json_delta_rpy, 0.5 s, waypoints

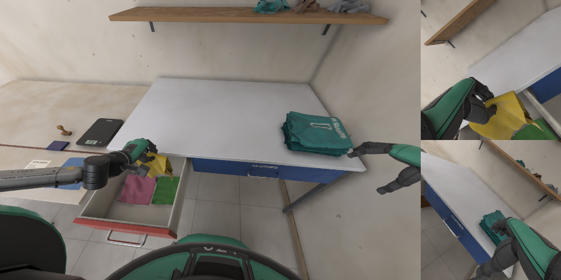R 335 -401 1003, 15 11 -98, 93 33 18, 88, tips 15 -5 125, 21 99 125, 4 98 125, -13 99 122, -28 99 105. L 393 266 897, 28 -7 -96, -96 1 -29, 1, tips 16 -40 122, 21 -57 125, 4 -56 125, -13 -53 122, -27 -54 109. Base. Head 6 46. Camera 109 8 1355, 64 7 -76, 10 -99 -1

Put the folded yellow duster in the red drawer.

{"right": {"position": {"x": 0.8, "y": 0.6, "z": -0.2}, "thumb": {"thumb_x": 0.1, "thumb_y": 0.0, "thumb_z": 0.0}, "index": {"index_x": -0.1, "index_y": 0.2, "index_z": 0.0}, "middle": {"middle_x": 0.0, "middle_y": 0.2, "middle_z": 0.0}, "ring": {"ring_x": 0.0, "ring_y": 0.4, "ring_z": 0.0}, "little": {"little_x": 0.0, "little_y": 0.2, "little_z": 0.0}}, "left": {"position": {"x": -4.4, "y": 0.7, "z": -50.1}, "rotation": {"roll": 0.2, "pitch": 4.3, "yaw": -1.6}, "grip": 0.00, "thumb": {"thumb_x": 0.0, "thumb_y": -7.0, "thumb_z": -2.0}, "index": {"index_x": 0.0, "index_y": 4.8, "index_z": -0.9}, "middle": {"middle_x": 0.1, "middle_y": 2.0, "middle_z": -0.8}, "ring": {"ring_x": 0.0, "ring_y": 0.1, "ring_z": 0.0}, "little": {"little_x": -0.1, "little_y": 0.1, "little_z": 0.0}}, "base": {"forward": 0.0, "left": 0.1, "turn_left": 0.0}}
